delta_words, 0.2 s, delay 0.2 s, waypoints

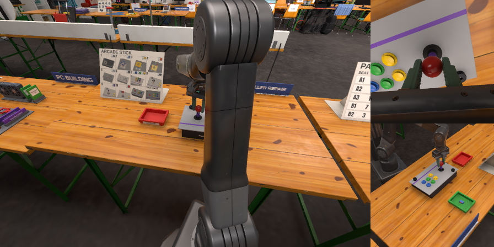R 64 453 611, 0 100 0, -91 0 41, 34. Base. Camera 569, 0 67 74, 100 0 0

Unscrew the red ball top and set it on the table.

R left 1 up 6 near 1 tipaway 0 close 9 B500500500
